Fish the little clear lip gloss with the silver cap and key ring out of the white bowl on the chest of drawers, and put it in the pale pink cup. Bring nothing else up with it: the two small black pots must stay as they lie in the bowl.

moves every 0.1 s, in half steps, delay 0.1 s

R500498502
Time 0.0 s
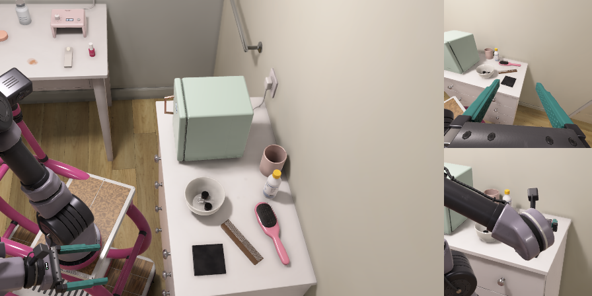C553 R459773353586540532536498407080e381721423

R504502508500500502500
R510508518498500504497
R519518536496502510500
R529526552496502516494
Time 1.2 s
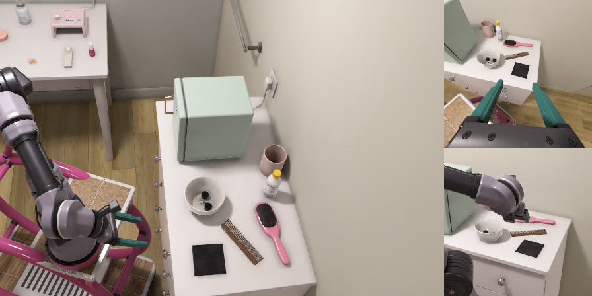C553 R482794389565572522531502405064e384728450

R553544585494502526500
R551544587494504526497
R551546585494504526500
R551546585494502526496
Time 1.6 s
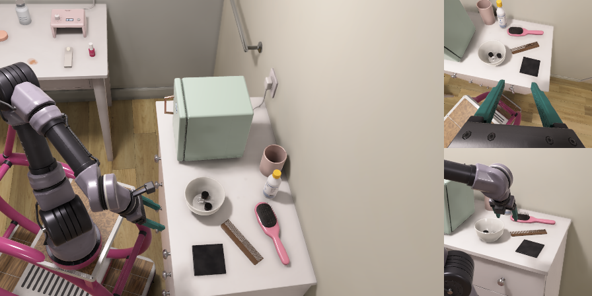C553 R493804406551585517528503404058e389730457

R553546585494502526500
R551546583496502526497
R551548583496504526500
R549550583494504526497
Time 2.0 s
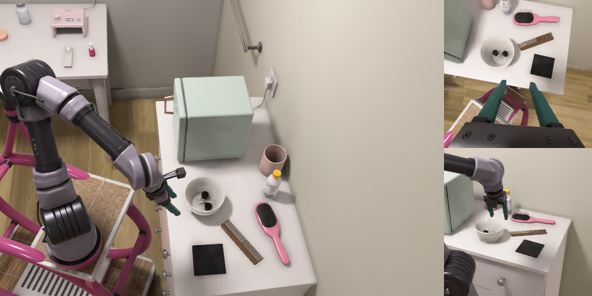C553 R504814423533593512525504403051e401729460

R547554581494502524500
R545558579494502524497e584508525
R545562575496502518500e581518535
R545568573e569528541
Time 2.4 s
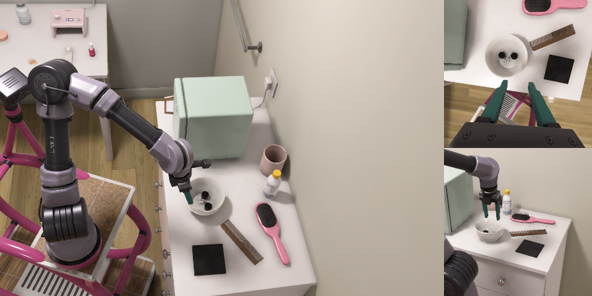C553 R514827439518598506522502403045e417731465

R539568563e555530541
R529564548502500500497
R520552532
R512536520
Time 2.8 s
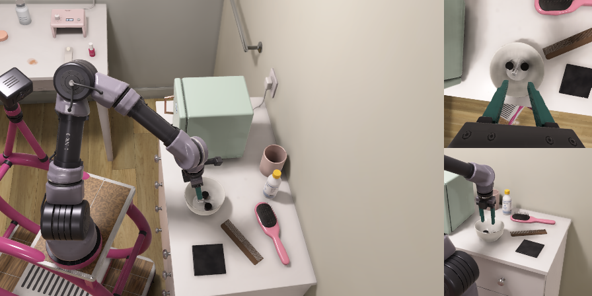C553 R521840449516598507522503402042e427737473

R506520510
hold
hold
hold
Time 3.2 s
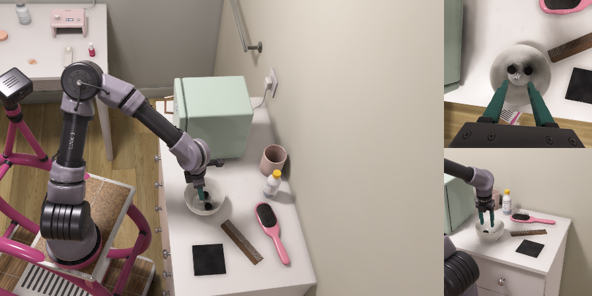C553 R522843451517598507522503403042e429738475

hold
hold
R496496500
R496494500
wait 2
R498500500
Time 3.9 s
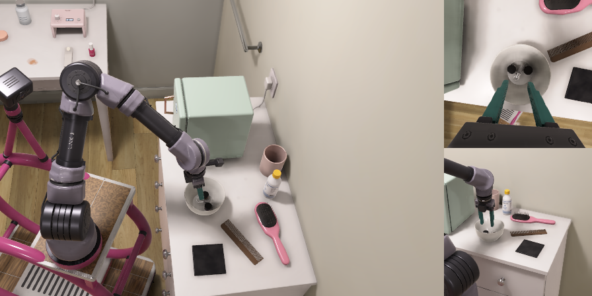C553 R522842451517598507522503403042e428738475

R498512500
R498524498
R500540498500498498500
R500550496
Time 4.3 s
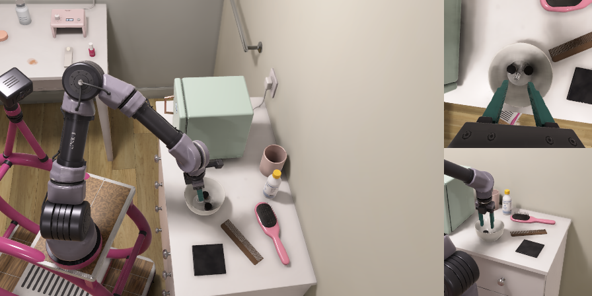C553 R522849450517598507523503403042e430740476

R500548498500500498500
R500538498
R500532500e516510506
R500528500e516508506
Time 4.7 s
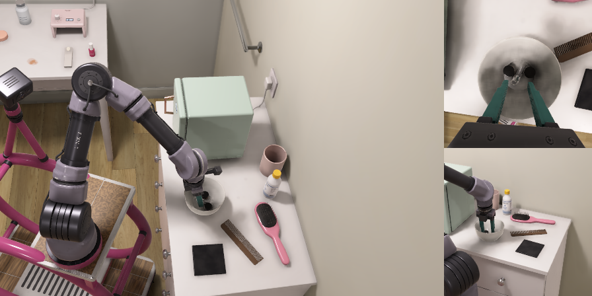C553 R522856450518598507523503403042e435743479

R500524502e514510506
R500520500e512510508
R500512500e508506504
Re502502502
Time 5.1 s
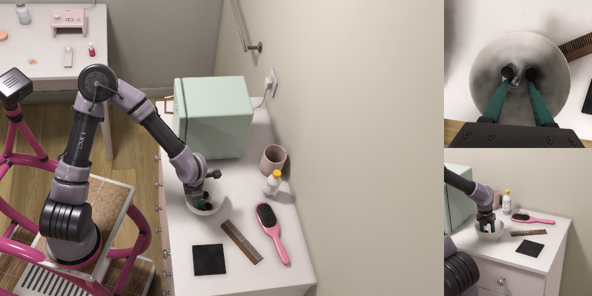C553 R522861450518598507523503403042e438745480

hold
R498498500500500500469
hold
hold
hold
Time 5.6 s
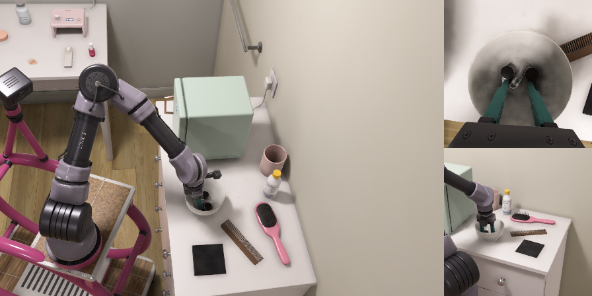C553 R522861450518598507523503403018e438745480

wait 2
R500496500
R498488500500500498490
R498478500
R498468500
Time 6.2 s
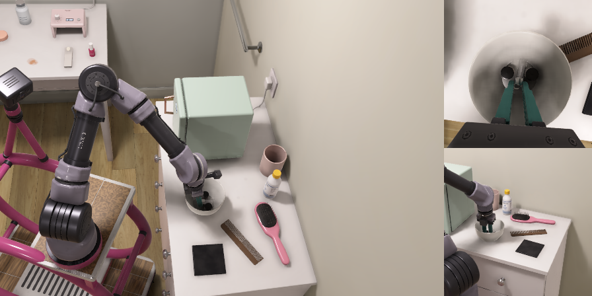C553 R522860450518598507523503403018e436744479

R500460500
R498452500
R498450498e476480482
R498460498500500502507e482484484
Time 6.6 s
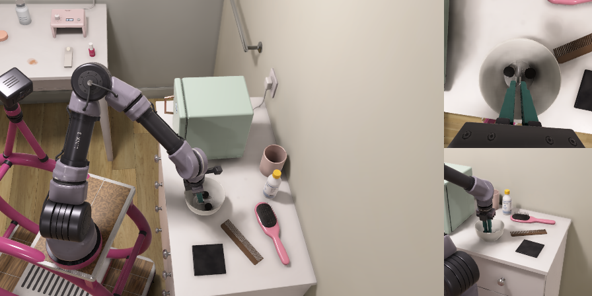C553 R523852450518598507523503403005e432740477

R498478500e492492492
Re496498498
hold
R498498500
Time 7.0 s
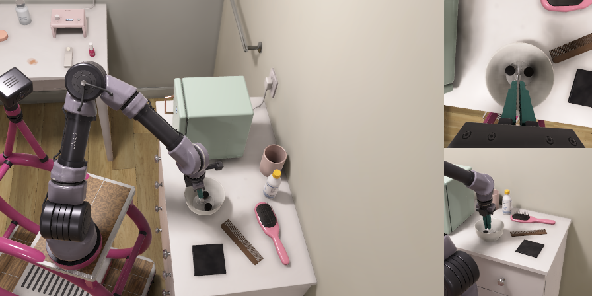C553 R522848450518598507523503403012e431739476

R498498500500500500517
hold
hold
R498506500498500502500
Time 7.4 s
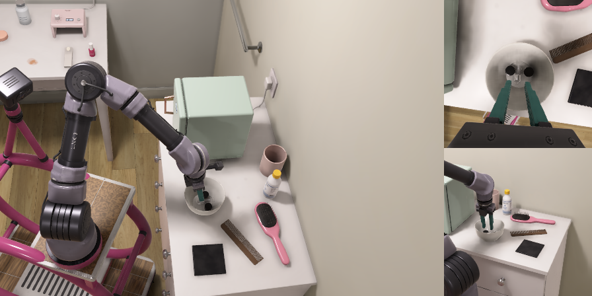C553 R522848450518598507523503403029e431739476

R498516500498500504500
R498526500496502506500
R498532500494502506500
R498534502494500506500
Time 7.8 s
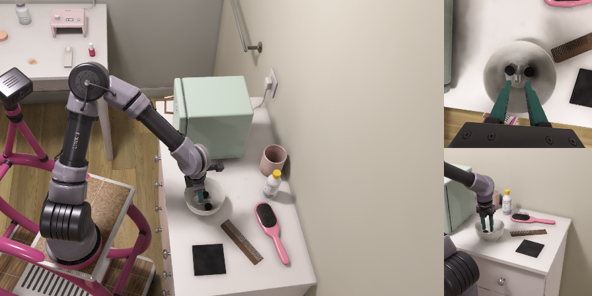C553 R522852450514599505522502402029e434743479

R500528500
R500524500
R498522500
R498522500
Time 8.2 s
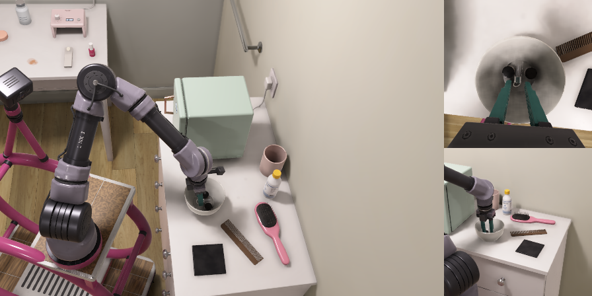C553 R523858450512599503522500402029e438747482

R500518500
R500512500
hold
hold
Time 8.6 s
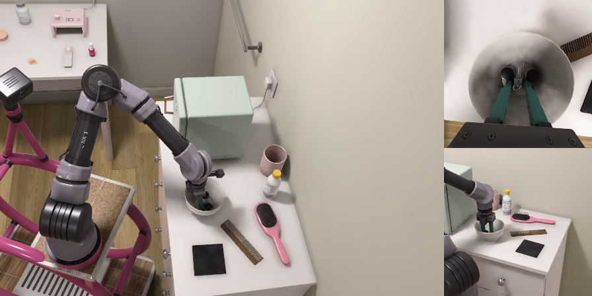C553 R523862451512599503522500402029e439748483

R498498500500500500481
hold
hold
hold
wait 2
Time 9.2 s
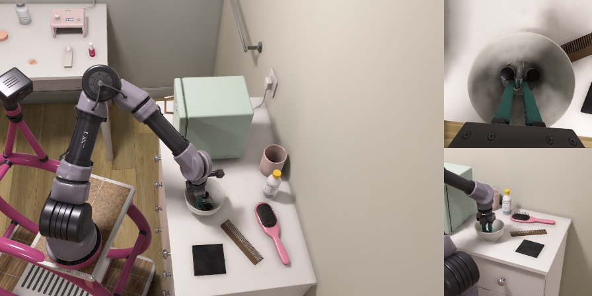C553 R523862451512599503522500402017e439748483

hold
R498492498
R498484498
R498476498e488486488
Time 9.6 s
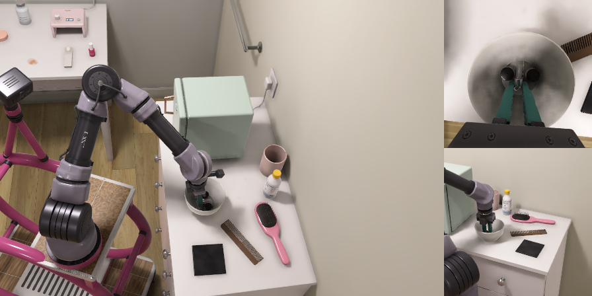C553 R523861450512599503522500402016e439747483

R498470500e486484488
R500462500e482482488
R500454500e478482486
R498458500e480484488
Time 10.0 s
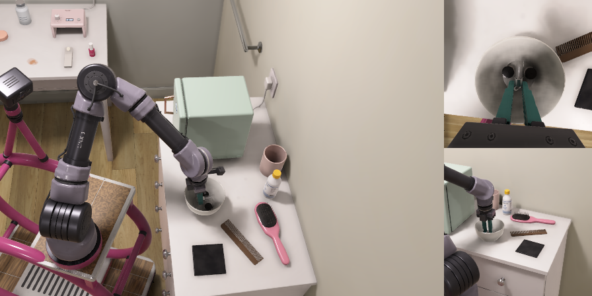C553 R523854450512599503522500403016e435744480

R498466500e484488490
R498480500
R498490498
hold
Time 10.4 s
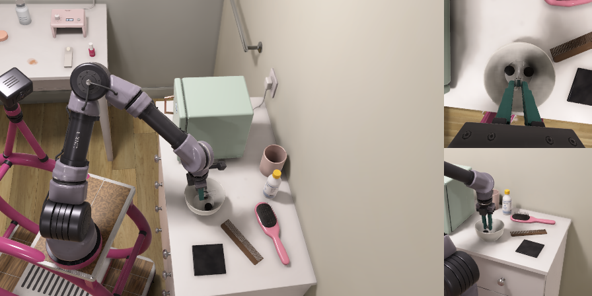C553 R523849450512599503522500402016e433742478

hold
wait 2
R504486504500496500500
R510472508498488500500
R522452514496480500500
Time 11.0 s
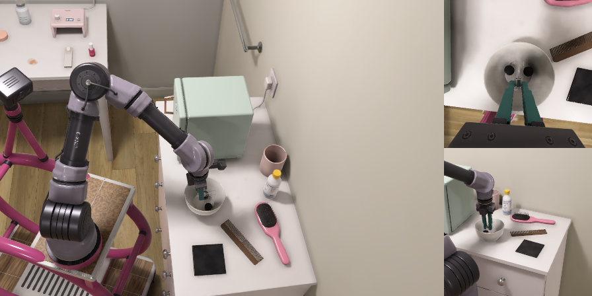C553 R523847451512599503524500403016e433741477

R534440521494472502500
R550436529494466504500
R559444535494464504500
R567454539494462502500
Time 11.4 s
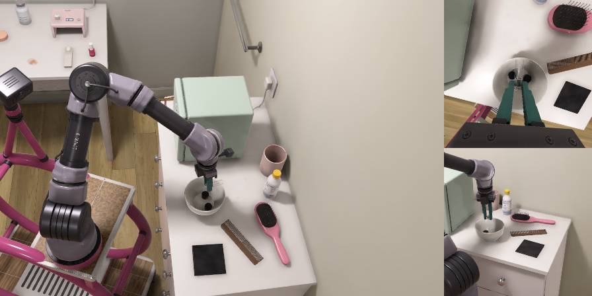C553 R532836456510600501544497410016e437739474

R569464541494462502500e554506487
R573476543494462502500e562514491
R573484543494462504500
R573490545494462504500
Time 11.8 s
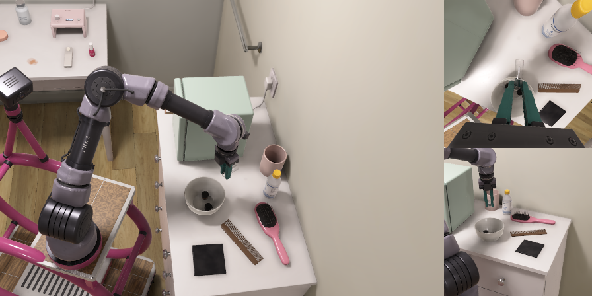C553 R547829464508600499566494425016e450742473

R575492543494462502500
R575492545494462502500
R577492543496462502500
R575494543496462502500e576542491
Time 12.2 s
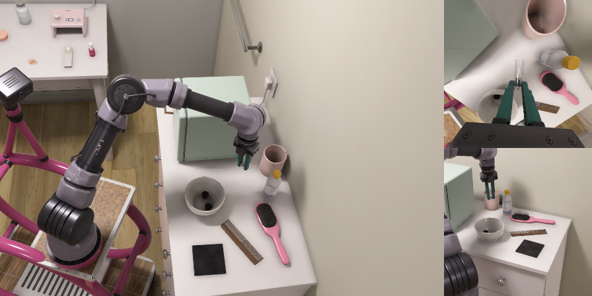C553 R562828473506600495584493446016e465750473

R575494543494462502500e578548487
R575494545494464502500e580560491
R577498543494464502500e584576495
R571504541496466502500e584584493
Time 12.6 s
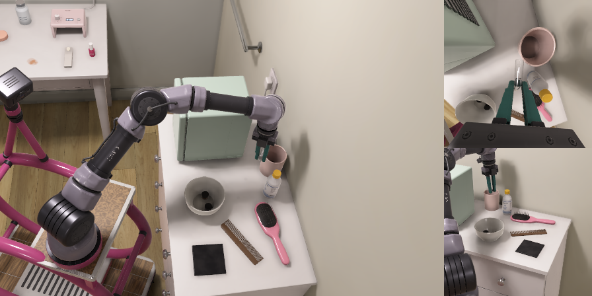C553 R579827483505600492595493471016e482763471

R563508537496468502500e580588487
R546510529496476500500
R530510518498484500500
R512502508500492500500
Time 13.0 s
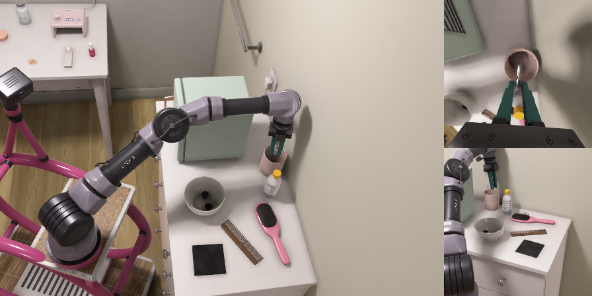C553 R591830489505599490599494491016e495778468

hold
hold
hold
hold
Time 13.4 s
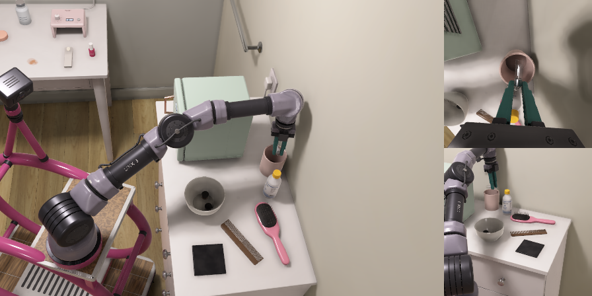C553 R592830490505599490600494493016e496779468

R496508502
R494524502
R494542502
R496554498500500500500
R498562498
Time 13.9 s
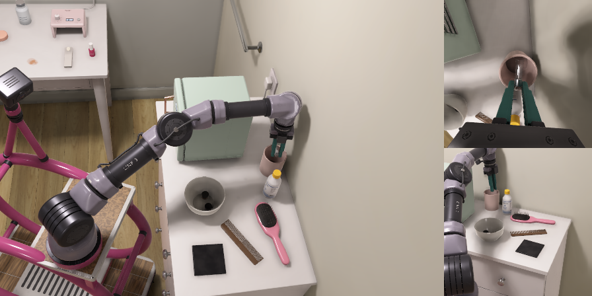C553 R591837490505599490600494493016e494780471

R498566500500500502500
R498562500
R498558498
R496544500
